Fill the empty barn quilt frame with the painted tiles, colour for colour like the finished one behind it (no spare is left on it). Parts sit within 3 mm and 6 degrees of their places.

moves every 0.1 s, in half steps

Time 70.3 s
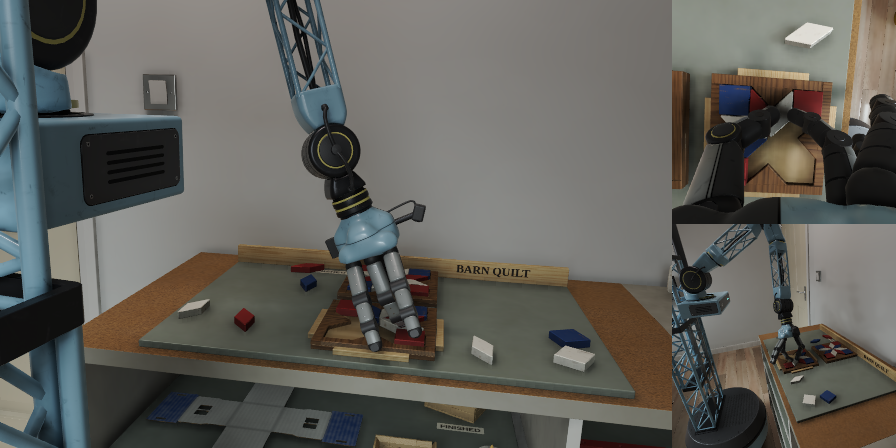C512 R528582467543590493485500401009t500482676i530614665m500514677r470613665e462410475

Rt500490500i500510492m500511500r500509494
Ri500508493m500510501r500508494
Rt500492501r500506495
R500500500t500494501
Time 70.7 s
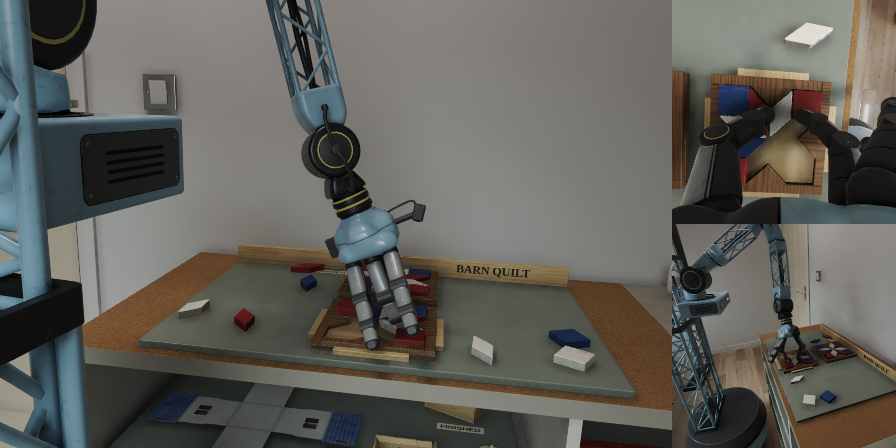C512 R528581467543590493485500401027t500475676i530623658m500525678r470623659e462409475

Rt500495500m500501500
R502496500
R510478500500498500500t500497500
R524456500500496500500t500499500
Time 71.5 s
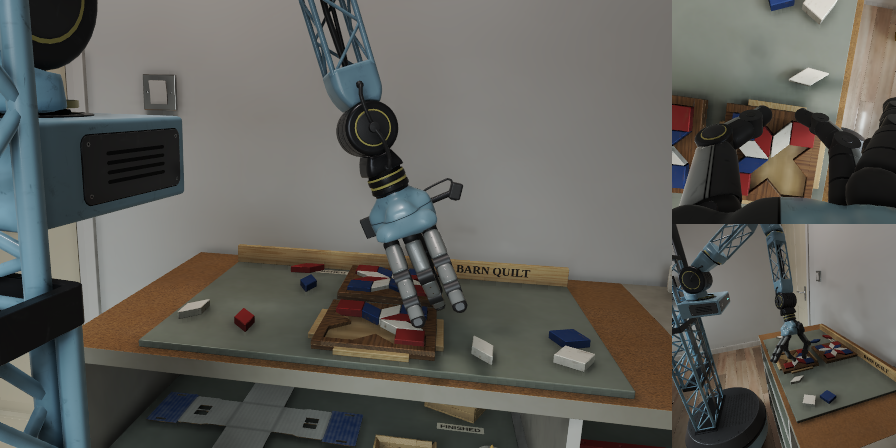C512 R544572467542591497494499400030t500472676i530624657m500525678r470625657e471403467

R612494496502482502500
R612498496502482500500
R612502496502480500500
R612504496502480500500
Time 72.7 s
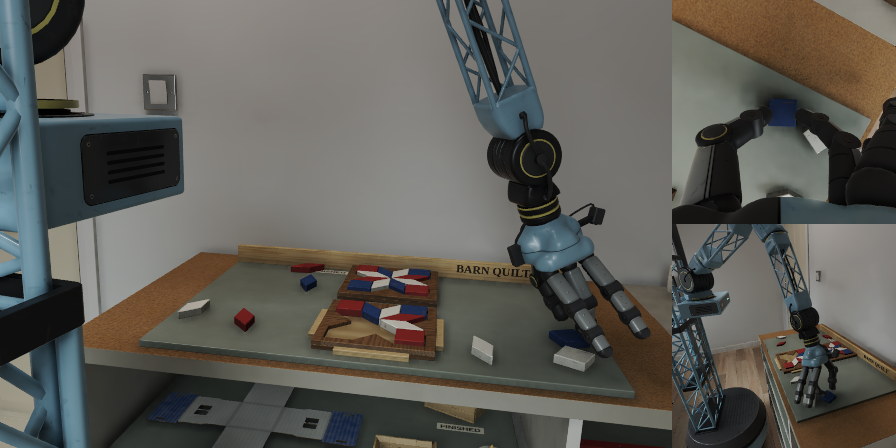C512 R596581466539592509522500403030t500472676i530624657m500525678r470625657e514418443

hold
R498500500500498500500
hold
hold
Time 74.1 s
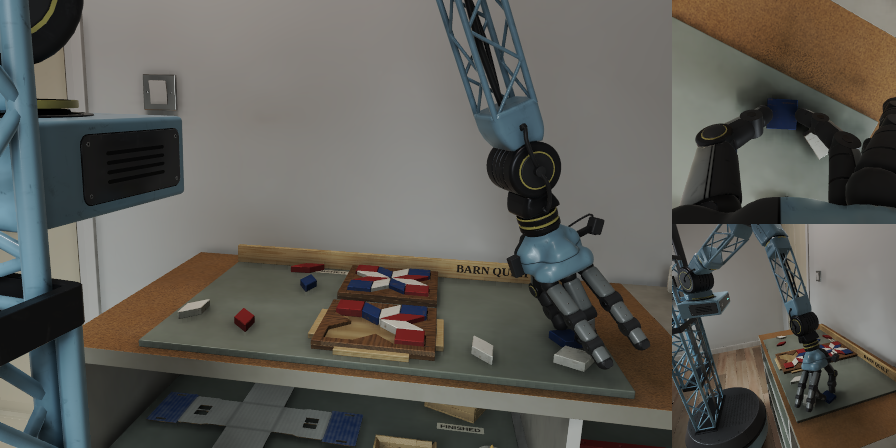C512 R596585466539592509523500403030t500472676i530624657m500525678r470625657e516421442

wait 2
Rt500501500m500498500
Rt500504500m500495500
hold
Rt500504500m500499500
Rt500505500m500501500
hold
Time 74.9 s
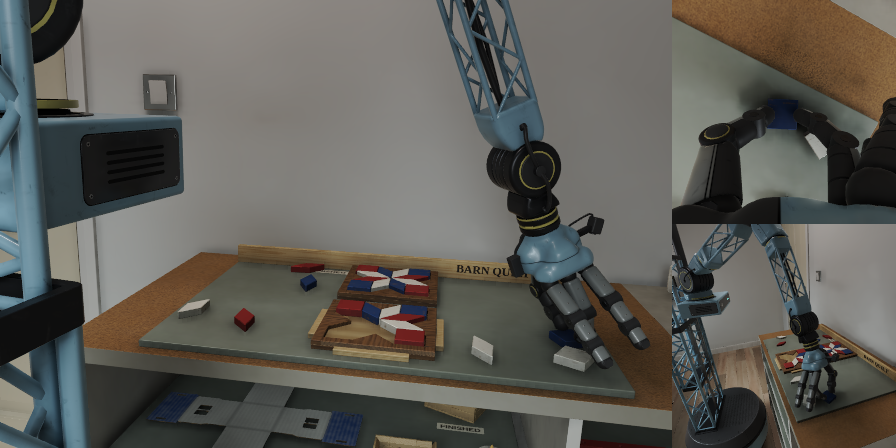C512 R596585466539592510523500403024t500476676i530624657m500524678r470625657e516420442

Rt500505500
Rt500505500
Rt500505500
Rt500501500m500497499r500499501
Rt500501499i500496504m500495498r500495504
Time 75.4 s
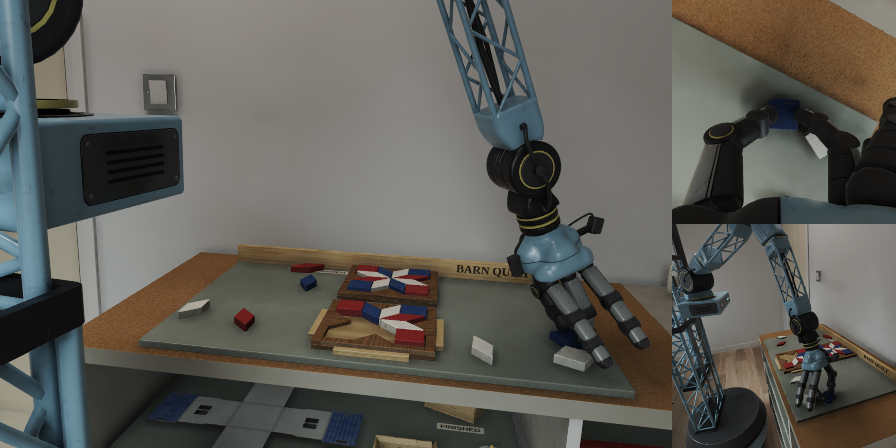C512 R596584466539592510523500403021t500480676i530624657m500524678r470625657e516420442

Ri500494505r500493506
Ri500493506m500495499r500493506
Rr500494505
Ri500495504r500495504
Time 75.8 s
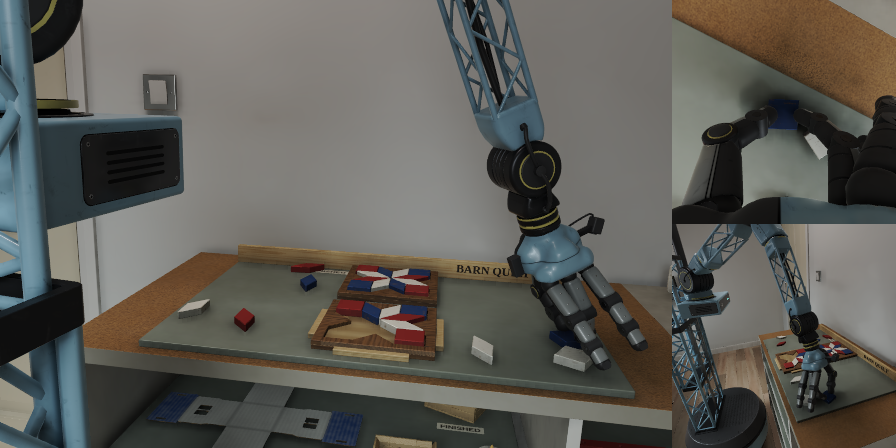C512 R596584466539592510523500403021t500479676i530618663m500523678r470617663e516420442

R498498500
R492480499500498500500
R480456499500494500500
R450446498500486500500
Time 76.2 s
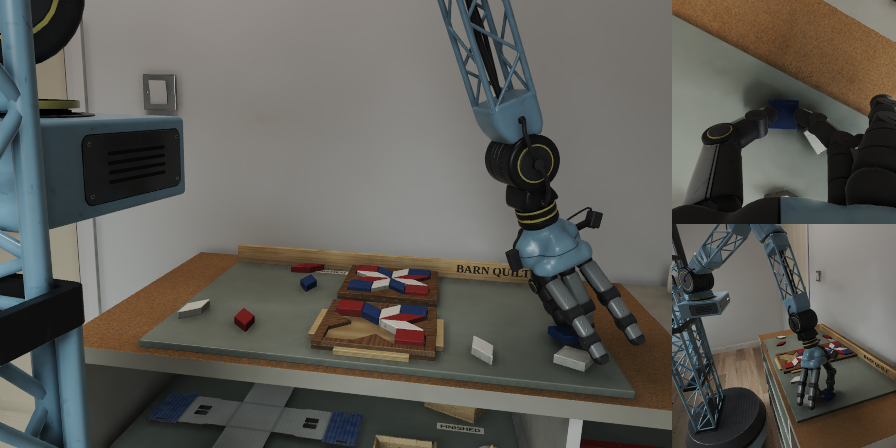C512 R594580466539592510525500403021t500479676i530614665m500523678r470614665e514416440

R415454496500476500500
R395468495500472500500e481436454
R391476495500470500500
R389484498500468502500i500499500r500498501
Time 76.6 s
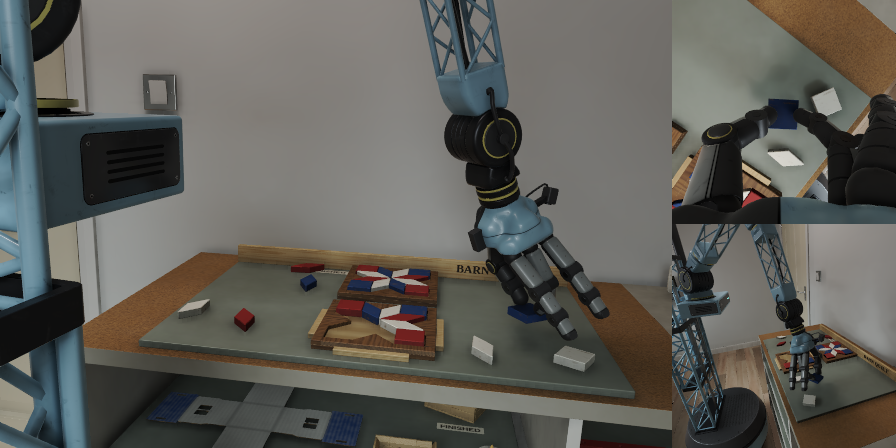C512 R575573465537591517542500409021t500479676i530614666m500523678r470614665e510403432

R391488497500468502500
R391492497500468502500
R389494496500470502500
R389496496500470502500
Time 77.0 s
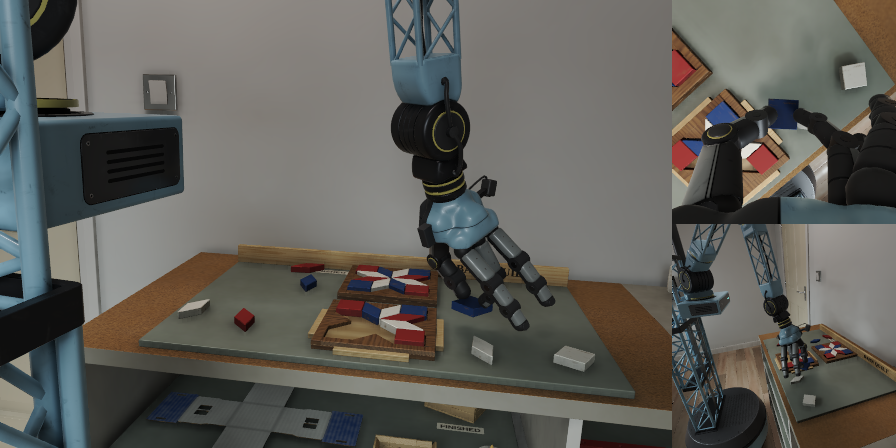C512 R552571464532591524561499421021t500479676i530613666m500523678r470612666e507396426

R389496496502468502500
R389498496502468502500
R391500497500468502500
R391504497500470502500e486494512
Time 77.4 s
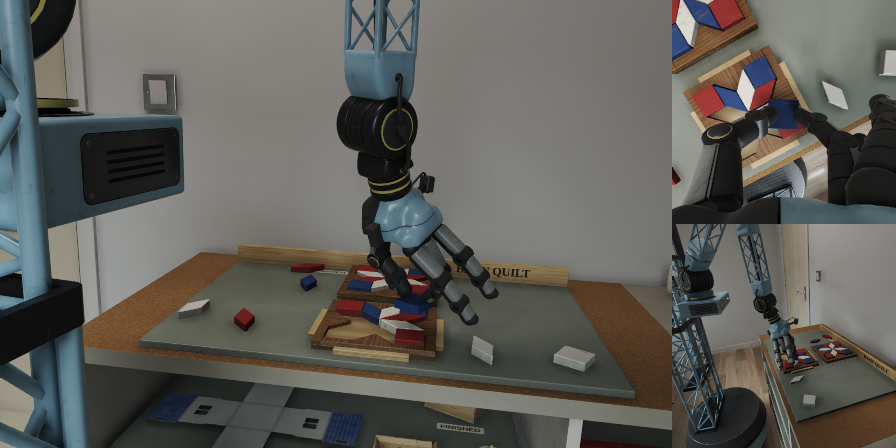C512 R530570463526591531577500436021t500479676i530613666m500523678r470612666e505393424

R391510497500470502500e491502519
R403516497500472500500e498512522
R419522497500476500500e506522525
R448528498500486502500e512528524
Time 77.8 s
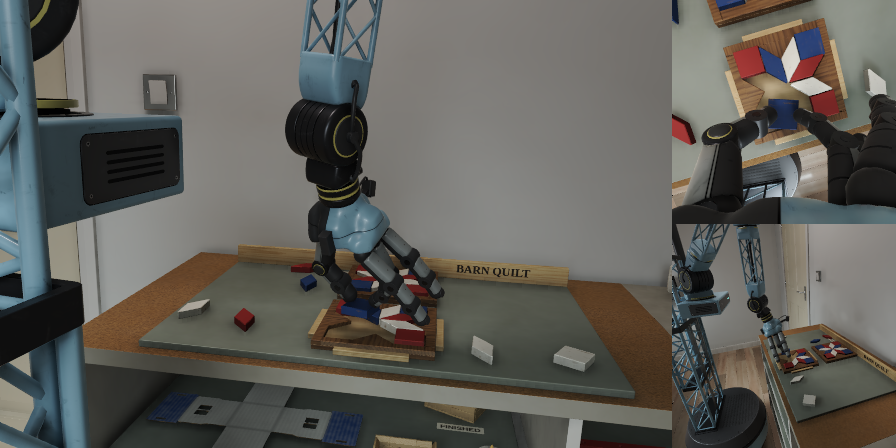C512 R510573462520591535588499453021t500479676i530613666m500523678r470612666e503395429

R474530500500494502500e517530519
R492520501e515522510
R498508500e508508503
Re502500498
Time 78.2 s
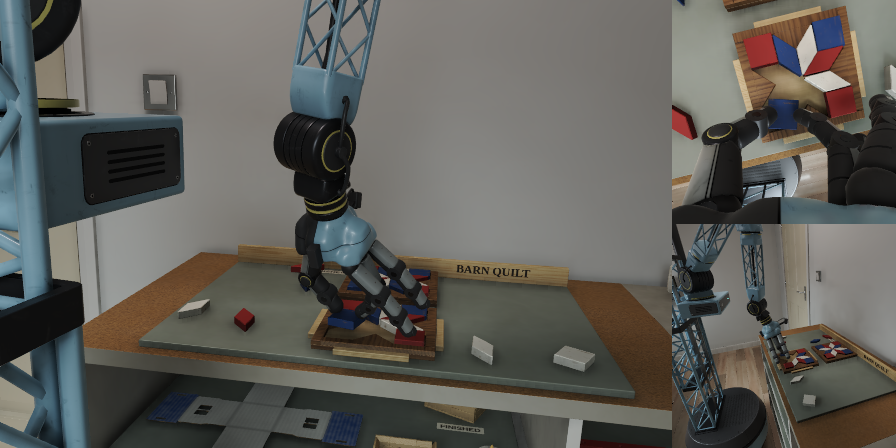C512 R506577462518592536589500455021t500479676i530613666m500523678r470612666e506399432

hold
hold
hold
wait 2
R498508502500502500500
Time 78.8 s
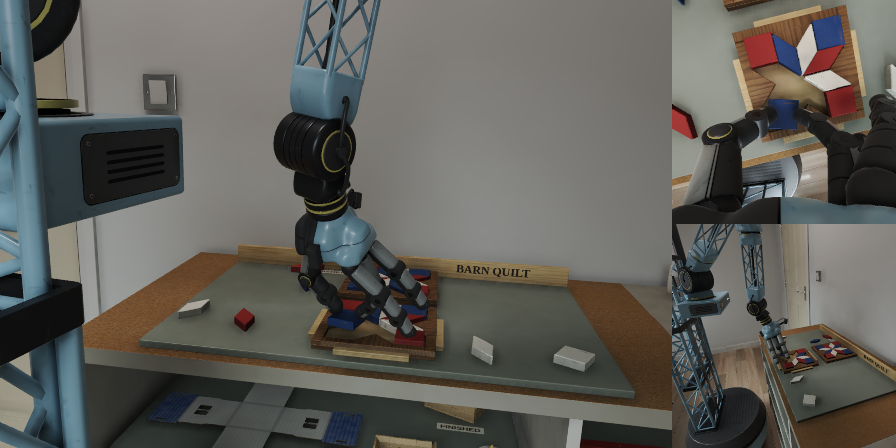C512 R506577462518592536589500455021t500479676i530613666m500523678r470612666e506399432

R495516503500506500500
R495522503
R498520502500500500500
R496514497500484500500
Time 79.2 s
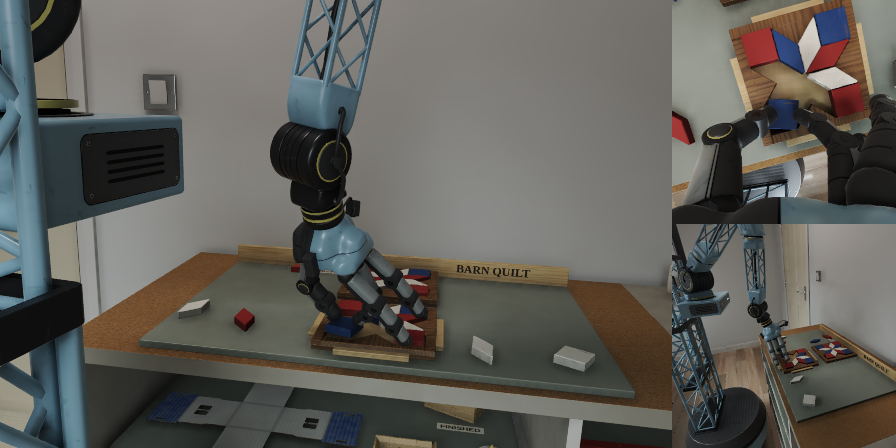C512 R505581463519592535588500453021t500479676i530613666m500523678r470612666e508403435

R495506495500470500500
R493502491502462500500
R491502491502464500500e521502471
R495502493500476500500e511502484
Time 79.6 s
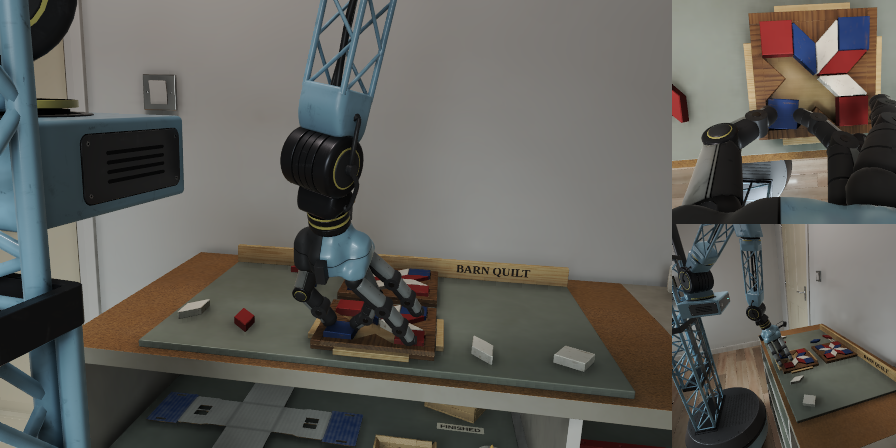C512 R504582462510591539597500475021t500479676i530613666m500523678r470612666e512404430

hold
hold
hold
Rt500501500i500501500m500497499r500502499
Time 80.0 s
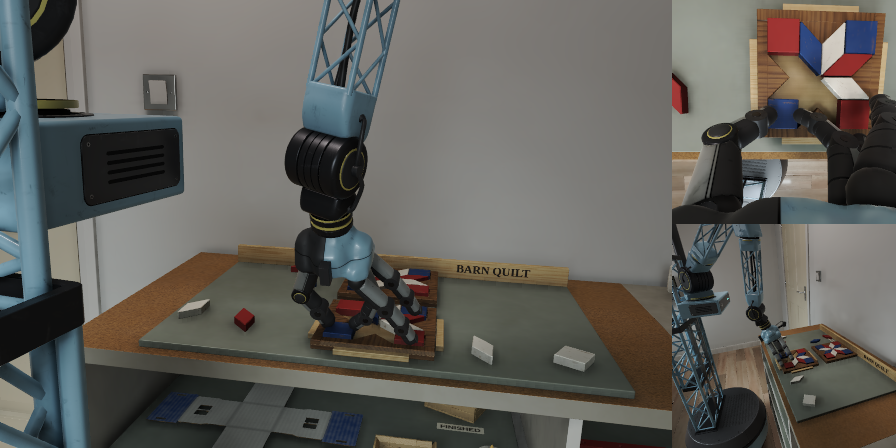C512 R504582461509592539598500479021t500479676i530613666m500523678r470612666e512404429

Rt500498500i500505497m500499499r500506496
Rt500495500i500509493m500502499r500510492
Rt500494500i500510492m500503500r500510492
Ri500507494
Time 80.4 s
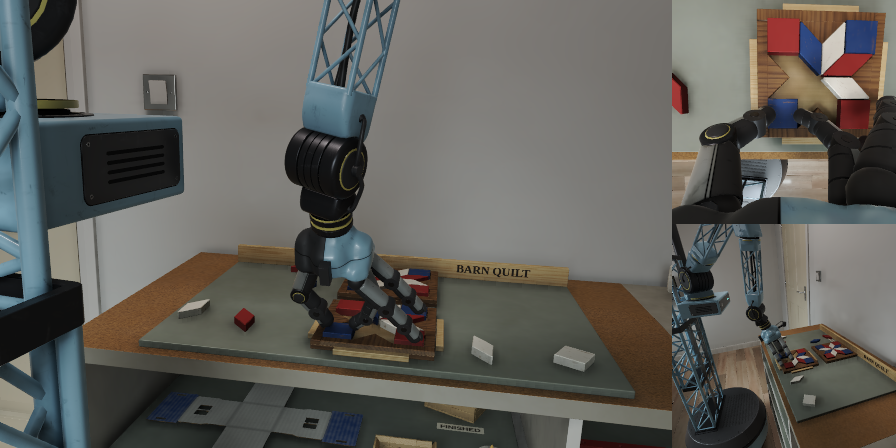C512 R504582461509592539598500479025t500475676i530621660m500524678r470621660e512404429

hold
R495486503
R488464510
R465450527498498502500
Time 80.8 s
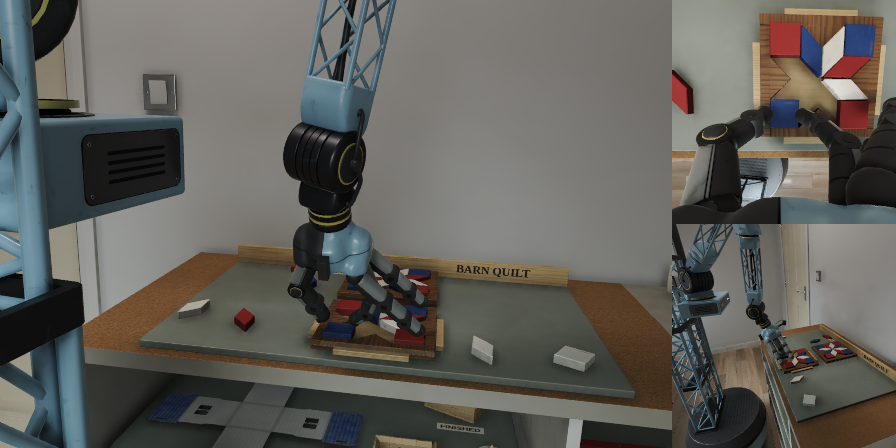C512 R503579462509592539598500479030t500473676i530624657m500526678r470625657e510401429

R438456547
R413470559496496501500
R403484561496496501500
R400490557496496501500
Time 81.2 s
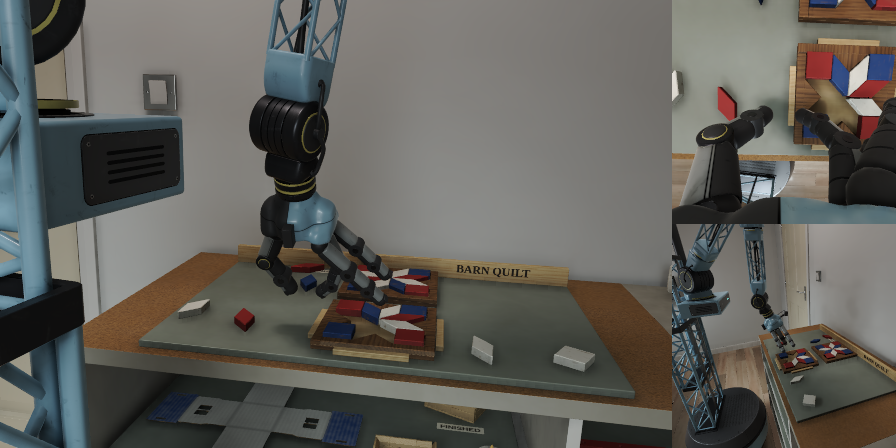C512 R487572472507593537598500481030t500473676i530625657m500526678r470625657e495394439

R396496552496496501500
R393500548494496501500e400494579
R392502541494496499500
R391506537496496499500
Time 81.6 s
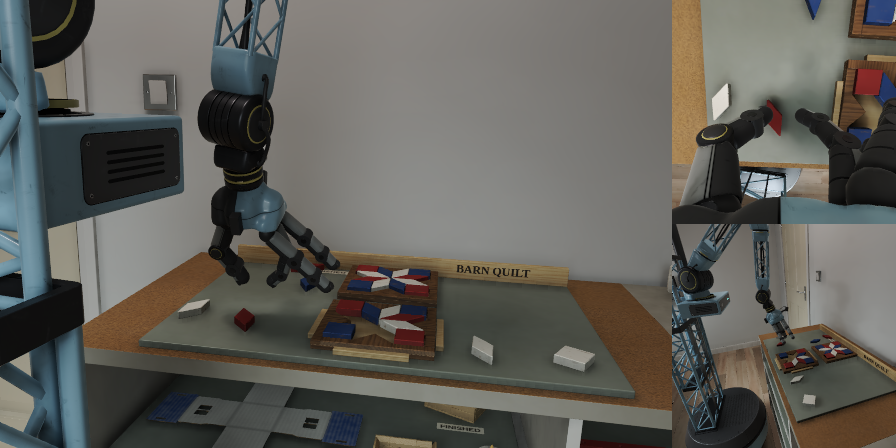C512 R466572482506594534599500483030t500473676i530625657m500526678r470625657e475392454

R388510530496496501500
R397518526496496501500
R408526520496496501500
R431532511
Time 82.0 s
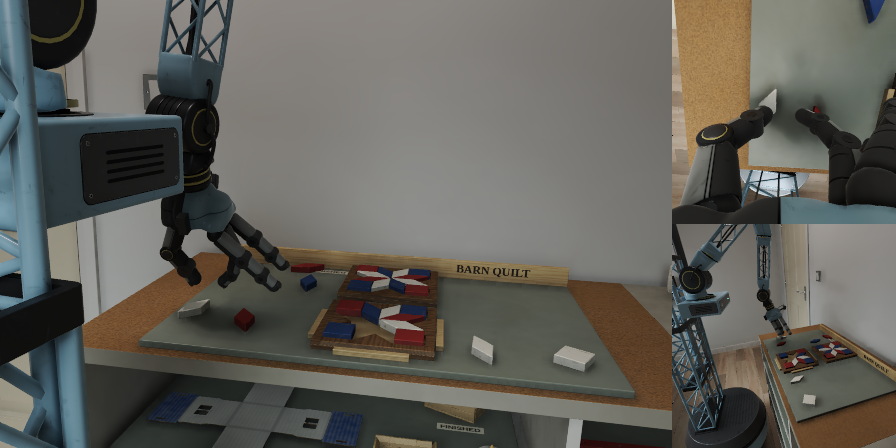C512 R444575487505595531599500486030t500473676i530625657m500526678r470625657e457395466

R463534506
R488528502
hold
hold
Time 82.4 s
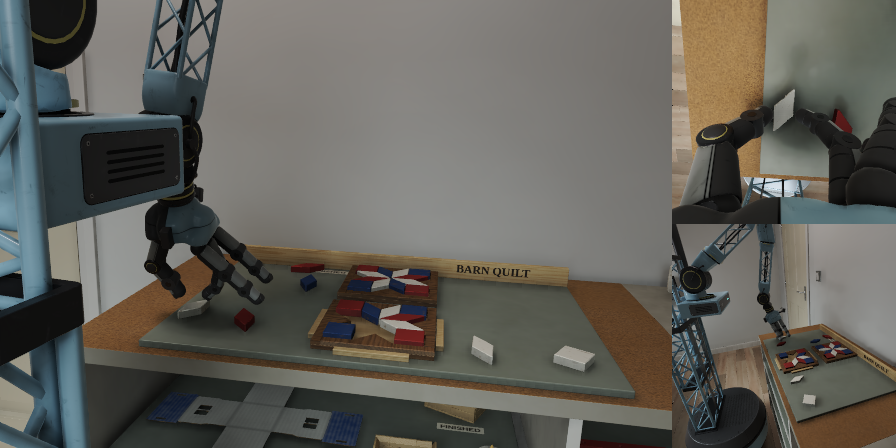C512 R439581488504595531599500486030t500473676i530625657m500526678r470625657e455401472

hold
hold
Rt500503500m500496500
Rt500505500m500495500
